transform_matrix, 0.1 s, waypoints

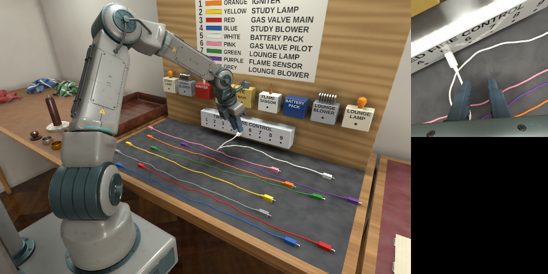R 652 -30 115, 35 -14 -93, -37 -93 0, 22. Base. Camera -131 -440 528, 72 52 -46, 57 -82 -3
matrix: 0.862 -0.369 0.348 0.652 -0.341 -0.929 -0.141 -0.030 0.375 0.003 -0.927 0.115; gripper: 0.022
base: 0.000 0.000 0.000

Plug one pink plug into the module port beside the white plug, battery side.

matrix: 0.791 -0.525 0.314 0.634 -0.484 -0.851 -0.203 -0.053 0.374 0.009 -0.927 0.117
